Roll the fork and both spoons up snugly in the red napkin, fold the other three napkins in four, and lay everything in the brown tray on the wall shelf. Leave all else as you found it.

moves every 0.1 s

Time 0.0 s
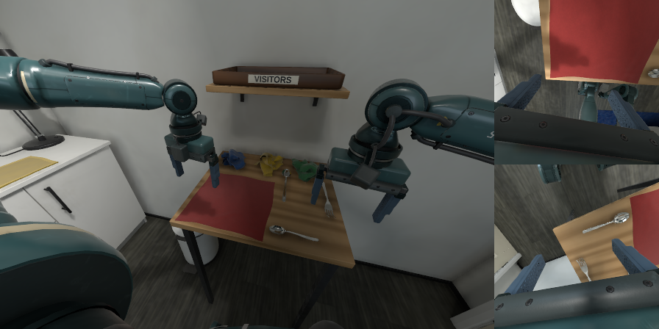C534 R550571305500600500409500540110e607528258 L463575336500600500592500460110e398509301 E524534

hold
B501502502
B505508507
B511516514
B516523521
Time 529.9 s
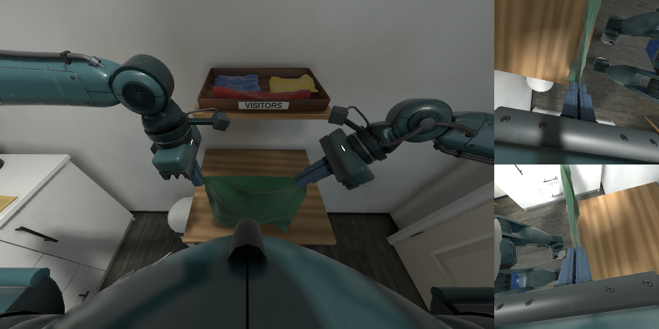C548 R527578301433574500501500600002e626537260 L470579302508600500499500400002e391517288 E500548

R500504499500500505500 L500505498500500505500
L500503500500500503500
L500501500
hold
hold
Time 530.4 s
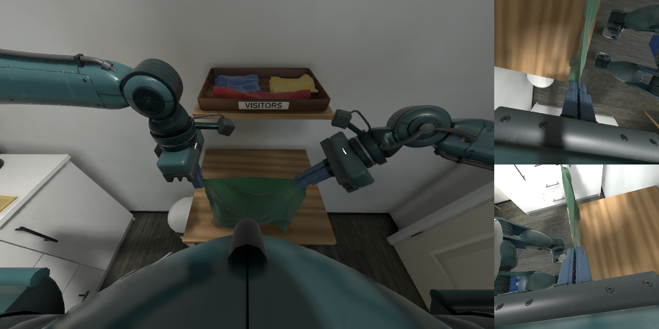C548 R527578301431572500501500600002e627538258 L470580302505600500499500400002e394516290 E500548

hold
hold
hold
hold
hold
hold
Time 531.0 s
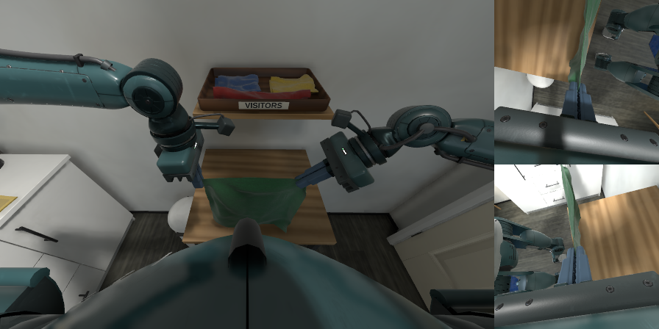C548 R527578301431572500501500600002e627538258 L470580302505600500499500400002e394516290 E500548

hold
hold
hold
R500506499 L500505500
R500512499501500500500 L500510500
R501515500 L500513500501500500500
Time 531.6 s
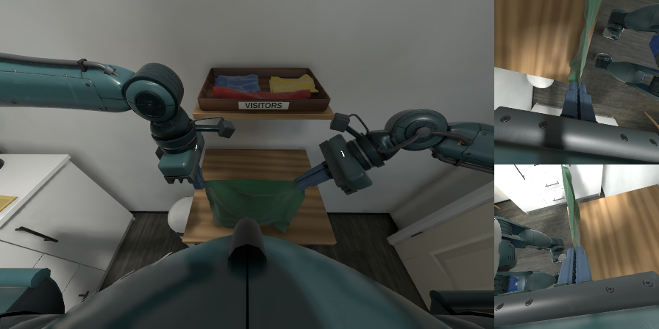C548 R527581301431572501501500600002e627539258 L471582302505600500499500400002e394517290 E500548

R501515501502500500500 L500513501
R500512506502500500500 L500511505502500500500
R500509511503500499500 L500509511504500500500
R500507518505501499500 L500507518505500500500e502500502
R500508522506501499500 L499507522506499500500e503500502
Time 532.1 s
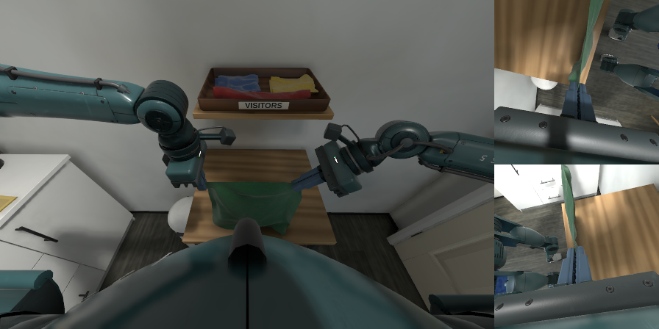C548 R528587305431572505501495600002e627540260 L471587306505600505499505400002e394519291 E500548

R500509523507500499500 L500508524507499500500e503502503
R500510523508500498500 L500511522508500500500e502504503
R501511522508501498500 L500512522508500500500
R500512521508500499500e496502508 L500512521509500500500
R500514521509500499500e496501508 L500514521509500499500
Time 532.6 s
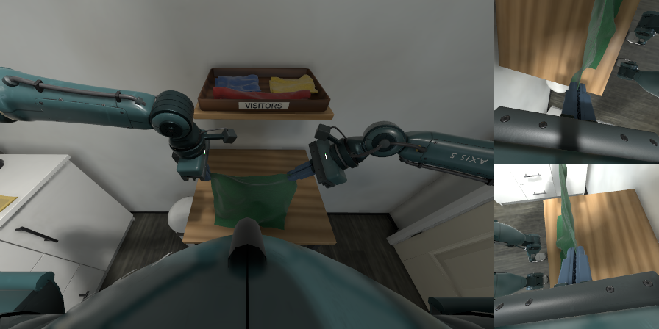C548 R528592317433573515501481598002e624542265 L471593318505598519499519402002e396522293 E500548

R500516520509501498500 L500516521508500499500
R500517520508501498500 L499518520508500499500
R500517518507501498500 L500516518508500499500
R500514514506500498500 L500513514506500499500
R500510510505500499500 L500510510504501500500
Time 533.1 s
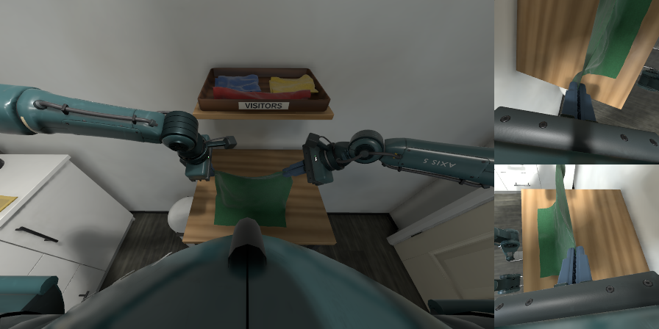C548 R528601327436572525501468595002e622544270 L471601328507595532499532405002e396527295 E500548

hold
R501501501 L500501501501500500500
R501500500
hold
hold
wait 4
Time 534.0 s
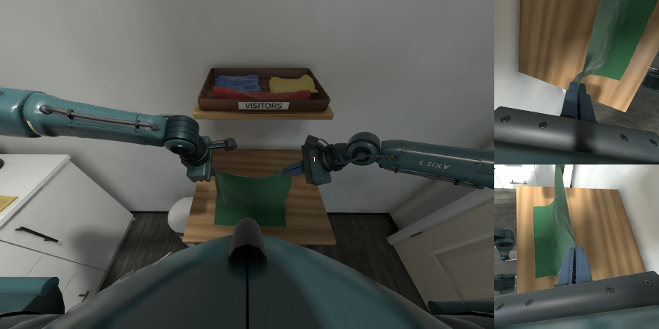C548 R528602328436572527501466594002e621545270 L471602329507594534499534406002e397527295 E500548

R500510511502501499500 L500510511504500499500
R500520521505501498500 L500520522507500499500
R499526526506501498500 L499526528508500499500
R500524527506501498500 L499524528508501499500e506515505
R500520524505501498500 L500519525507501499500e504510504
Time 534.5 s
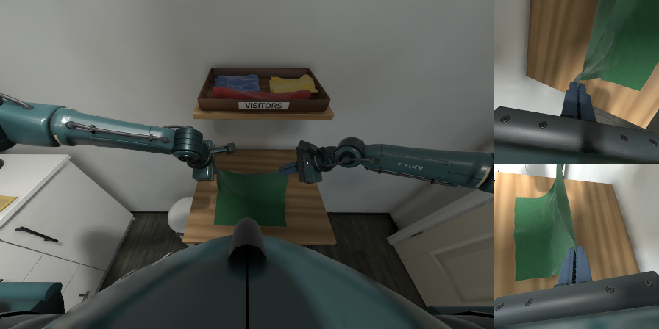C548 R528611338438572533501459591002e617549275 L471611340508590543499543410002e398533297 E500548

R500516521504501498500 L500515522506501499500
R500513518504501498500 L500513520505500499500
R501512516503501498500 L499512517504500499500
R501508512502501498500 L500508513503500499500
R500505508 L500505508
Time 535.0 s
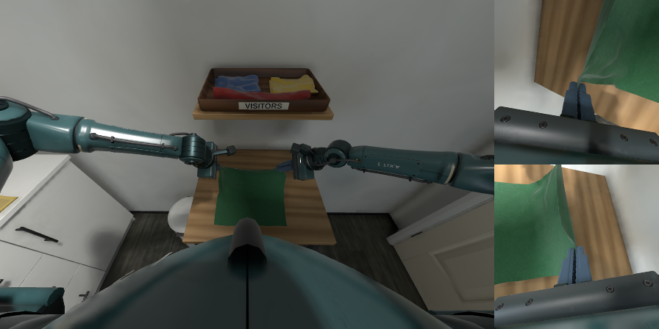C548 R528618347441572538501454589002e613552280 L471618349510586550499550414002e401539298 E500548

R500502500501500499500 L500502500501501500500
R500501493501499499500 L500500493500502500500
R500500486501498498500 L500500485498504501500
R500499481501497497500 L500500481496505501500
R500499478500496496500e506493495 L500500479495506501500
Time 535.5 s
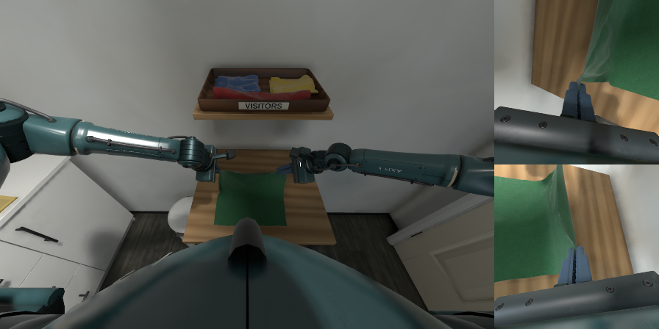C548 R528619343443573537497453588002e614552279 L471619345512587548494548413002e399539298 E500548

R500500479500496496500 L500500479496507501500
R500503480501496496500 L500503480497508501500
R500506481502495495500 L500506481499508501500e496498497
R500511482503494495500 L500511482500509502500
R499515482504493495500 L500515483500510502500
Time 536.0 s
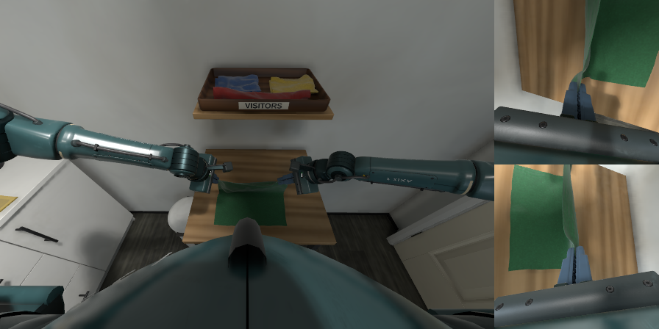C548 R528621332446577535486451586002e616551276 L471621335516589542480545413002e396537296 E500548

R499517482504493494500 L500517483499510502500
R499517482504493494500 L500517483500510502500
R500517483504492494500 L500517484500510502500
R500516485504492493500 L500516485501510502500
R499516486505492493500 L499516486501510502500
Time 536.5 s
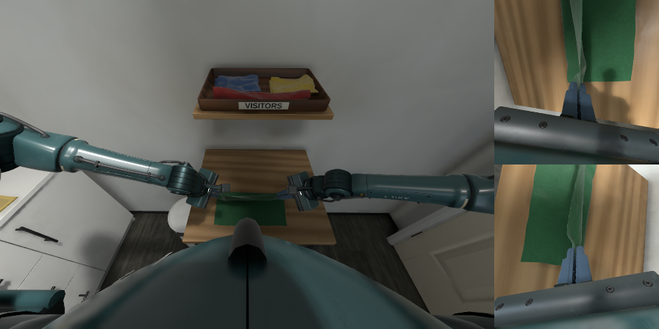C548 R528630323450580533469447579002e616555275 L471630326520590539463544418002e395542295 E500548

R499517486505491493500 L500517486501511501500
R500516486505491493500 L500516487500511501500e498511497
R500515488505492493500 L500514489500510502500e496515495
R499514489505492494500 L500513490501509502500e495513495
R499513490505492494500 L500513490502509501500e498509497
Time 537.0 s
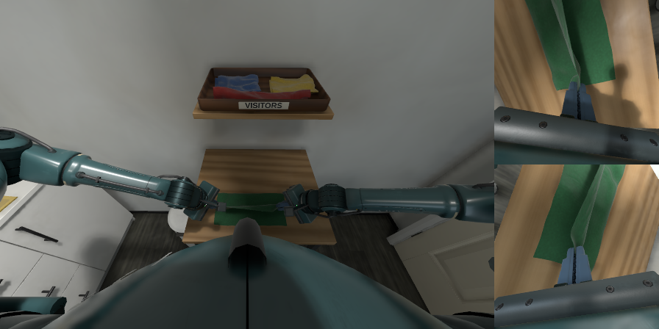C548 R527638317455583534451446568002e615560275 L471638320524590535447543427002e394548293 E500548

R500512490505491494500 L500512490503509501500
R500511491504492495500 L499511491502508501500
R500508493503494496500 L500508493502506501500
R500505496502496497500 L500506496501504501500e498507497
R500503498 L500503498
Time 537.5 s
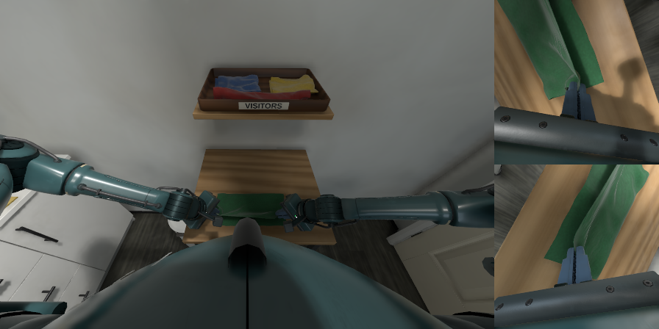C548 R527643313458584534438446557002e614562275 L471643315527589535438545436002e393552292 E500548

R500501499501499500500 L499501500
hold
R500500500500500500500
hold
hold
R500502500 L500502500
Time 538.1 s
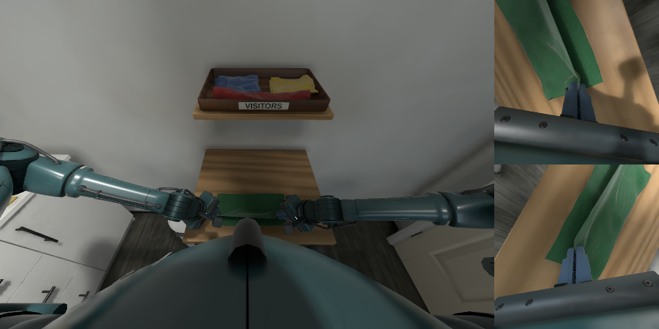C548 R527643313458584534438446557002e614563275 L470644315527589535438544436002e393552292 E500548

R500504500 L500504499
R500504500 L500504499
R500503500500500500510 L500503500500500500510
R500502499500500500507 L500502500500500500508
R500500499500500500511 L500500500500501500514
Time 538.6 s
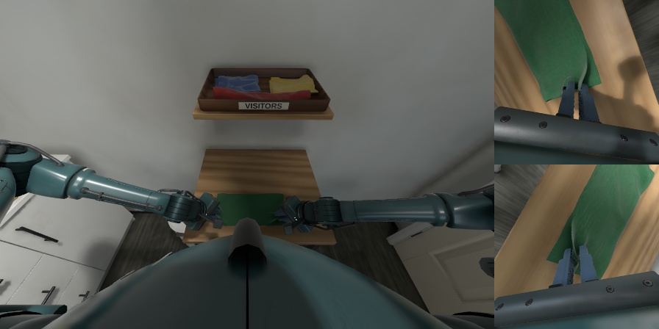C548 R527645312458584534438446557009e613564275 L470645315527589535438544436010e393553291 E500548

hold
R501498500500500500515 L499497499500500500510
R504493497e504492499 L497493497
R507487494500500500506 L494488495501500500506
R508484493 L493485493
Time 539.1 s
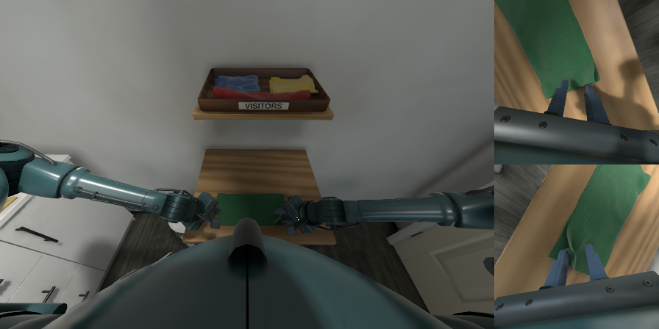C548 R529642311458584534438446557030e615561274 L469643314528589536437545436030e391552290 E500548

R507484494 L494484492500500500500e488493491
R504487497500501500500 L497487493499499500500e491498492
R502491500499502500500 L499492495499498500500e495499496
R500493502498503500500 L500496496498496499500
R499494503497505501500 L500496497498494499503
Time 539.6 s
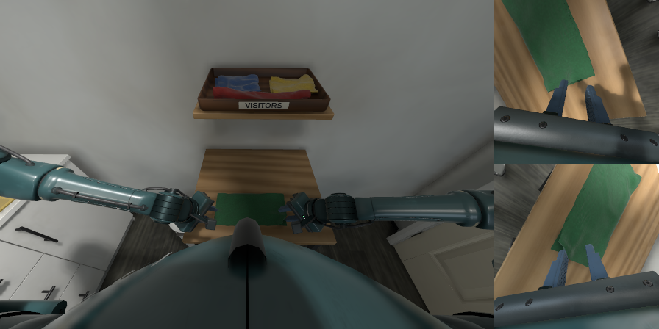C548 R531636310459584534439447559030e618557272 L467637311527590535439544434030e387549287 E500548

R499494504496507501500 L501496497497493499500
R499495505496508501503 L502496496496491498500
R499495505495510501500 L502496497495489498500
R499495506494511501500 L501496497495488498500
R499495507494512501500 L501496497495487498500
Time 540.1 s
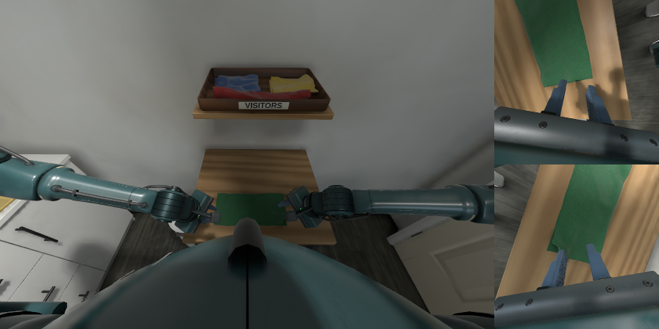C548 R530633312462587533451451572033e617557274 L468634309524591533453541421033e387550287 E500548

R499496507494513501500 L501497497494486497500
R498496507493514501500 L502497497493485497500
R498496508492515501500 L502497498493484497503
R498496509492516501500e493498510 L502498498493484497500
R499496509492516501503e492498510 L502498498493483497500
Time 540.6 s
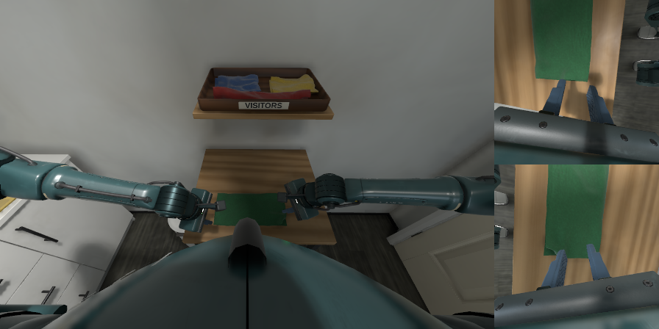C548 R529631316469590530473461588033e614557278 L469633308520594528479532408036e388552288 E500548

R498496509492516502500e493498509 L502498497493482497500
R498497508491517502500 L502498498492482497500
R498497509491517501500 L502497498492482497500
R498497509492517501500 L501498498493482497500
R499497509492516502500 L502498498493483497500
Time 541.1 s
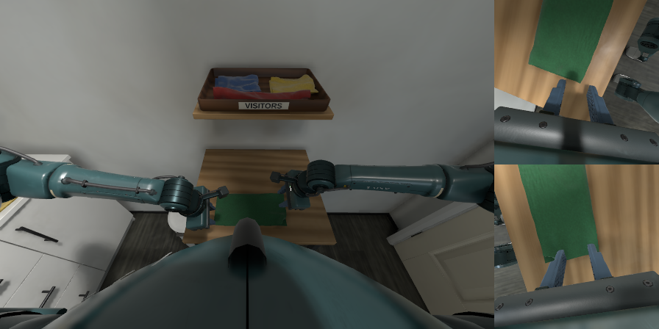C548 R528629321475594525502475597036e610557282 L470632307517596522513520403036e389554288 E500548

R499498508492516502500 L502498499493483497500
R499498508492515501500 L502498499493483497500
R498498508492515501500 L502499499493484497503e501500501
R498498508493514501500 L501499498493485497500
R499498507493513501503 L502498499494486498500
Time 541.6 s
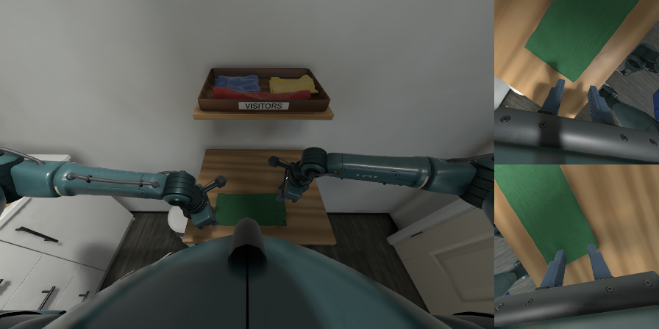C548 R528628325478596517530490595036e606558286 L471631306517597514542506409039e389555288 E500548

R499498506494512501500 L501499499495486498500
R499498507495512501500 L501499499495488498500
R499499505495510501500 L501499499495489498500
R499499504495509501500 L501499499496491498500
R499499504496507501500 L501499499497492498500
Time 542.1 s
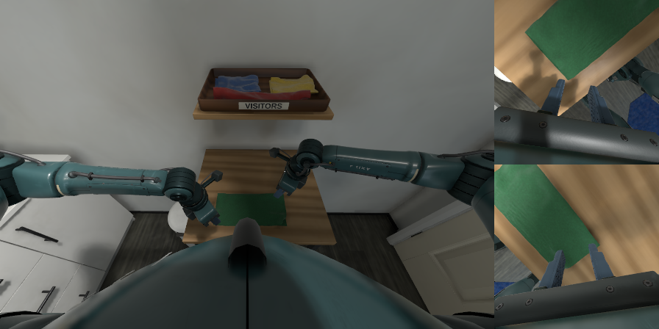C548 R527627328479597511548500588039e603559288 L471631305518598509561496421039e389556287 E500548

R499499503497506501500 L501499499498494499500
hold
L500500500499499500500
R500500500 L500500500
hold
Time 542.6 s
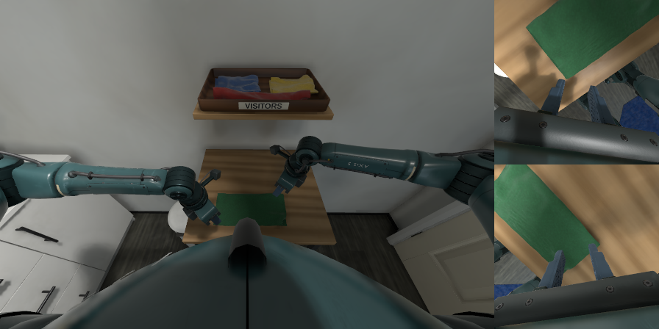C548 R527627329479597510553503585039e603559288 L471630305518598508565494424039e389557287 E500548

R500500501500501500500
R497501501499504499500 L503501499499497500500
R493503502498509498500 L506502497498492501500
R490504503497512498500 L508503496497489502500
R489504504496514498500 L509503496497488503500
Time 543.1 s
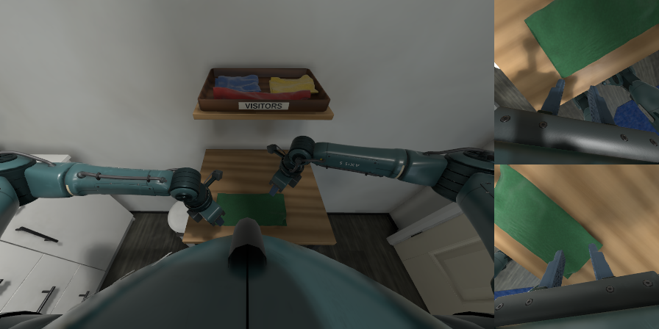C548 R524628330483598509564504577039e599560290 L474631304516598507574493433039e392558289 E500548

R488504504496515498500 L510503495496487502500
R487504504496516498500 L511503495496487502500
R487504504496517498500e481502511 L511503495496486503500
R486505504496517498500 L512503495496486503500
R487505504495517497500 L512504496496486502500e516505509
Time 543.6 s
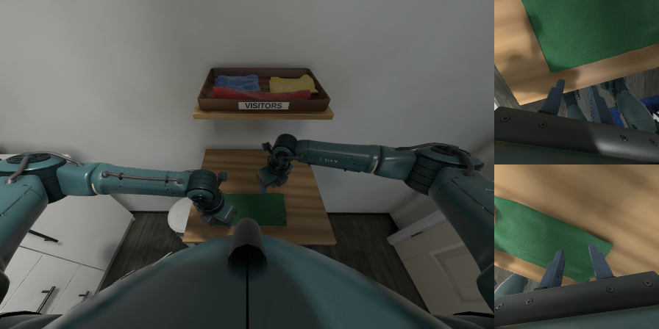C548 R517630332489599506584506554039e590562296 L480633301510599503588493454039e399563293 E500548

R486506503495517497500 L512504497496486502500
R486506503496516498500 L513504498496487502500
R486507502497515498500 L513505498496488503500
R486508501497514498500 L515505499497488503500
R485509501497514497500 L516506500498488503500
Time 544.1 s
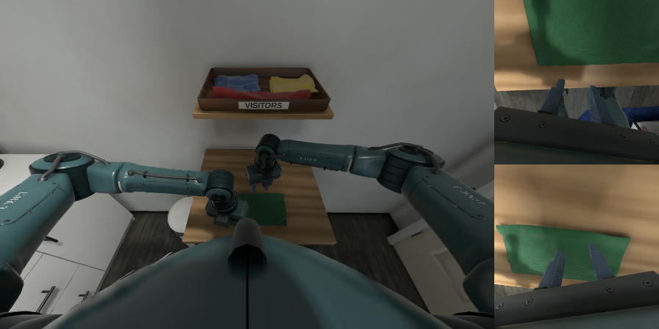C548 R510634333494600501596506528039e580565299 L487635300505600499597495476039e409566297 E500548

R484510501497515497500 L518507500498488503500
R484512501497515497500 L520508500497488503500
R485513501498514497500 L520508501497489503500
R486513500498512497500 L518507501498491503500
R489512500499509498500 L513507501499493502500
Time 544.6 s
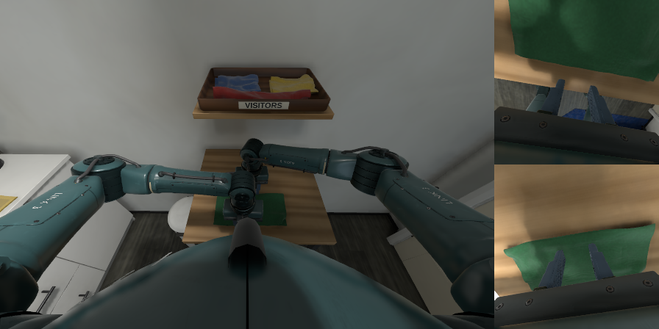C548 R502640334499600497600501503039e567569301 L497639300500600495600500496039e421571299 E500548

R493512500499506499500 L509506501499495501500
R497512500 L505505501
R498512499500501500500 L502504501
R500511500 L500504501
R500510500 L500503501
